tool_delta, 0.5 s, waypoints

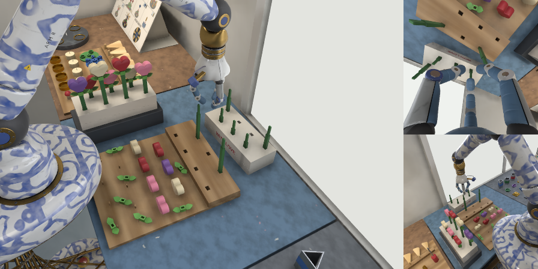R 46 593 728, 1 100 -1, -45 1 89, 24, tips 0 -20 146, 18 10 146, -18 10 146. Base. Camera 792, 2 71 70, 100 -4 0

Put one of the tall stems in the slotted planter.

R524523508499501502500t500501500i500500500m500500500 B500500500
